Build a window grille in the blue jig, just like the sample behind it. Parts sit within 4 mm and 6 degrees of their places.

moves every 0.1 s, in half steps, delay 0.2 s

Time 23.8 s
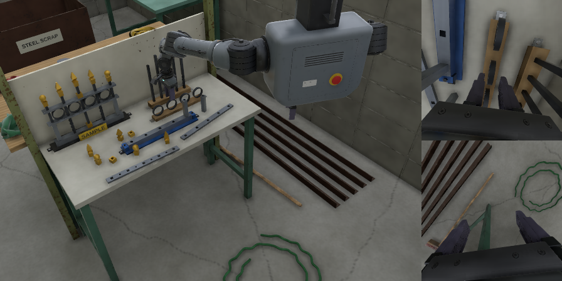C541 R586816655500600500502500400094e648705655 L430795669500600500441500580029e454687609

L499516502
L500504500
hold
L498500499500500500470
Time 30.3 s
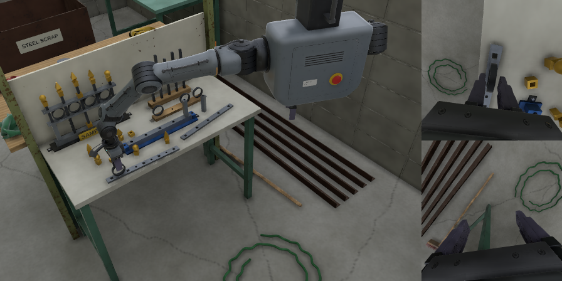C541 R586816655500600500502500400094e648705655 L379802551500600500445500583026e433680537

L500414542496532507500
L500422568496538507500
L502436585495538509500
L502454597496536510500
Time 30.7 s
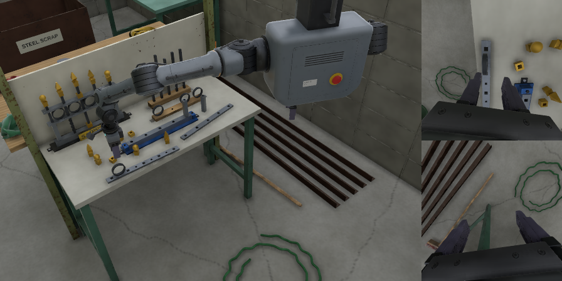C541 R586816654500600500502500400094e648705655 L379784558495600498461499592042e436675526

L499468605499536509500
L495486607499538509500
L490504609499538509500
L485522606499536509500
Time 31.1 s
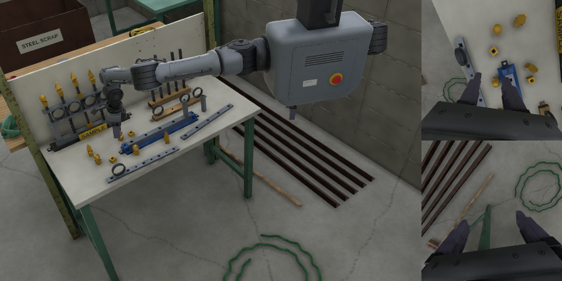C541 R586816654500600500502500400094e648705655 L379775580487599499489499599042e434674531

L483538600501536510500
L479556588503536511500
L478568571503534511500
L479566546502528508500
